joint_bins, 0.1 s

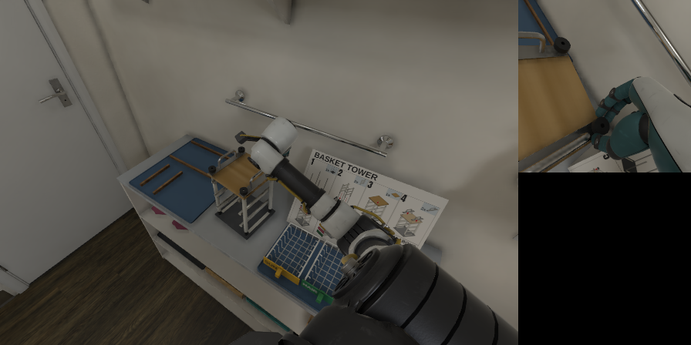R joints 12 42 102 14 -88 51, 462 -502 256, 1 0 -100, 68 -73 1, 22, tips 14 28 125, 23 65 125, 6 64 125, -10 41 57, -22 41 51. Torso joints 459. Base. Head -43 43. Camera 53 -60 786, 53 -50 -68, -68 -73 0

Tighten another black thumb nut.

117 149 128 163 155 101 71 128 128 128 128 128 128 128 128 128 128 128 128 128 128 128 128 128 128 128 128 128
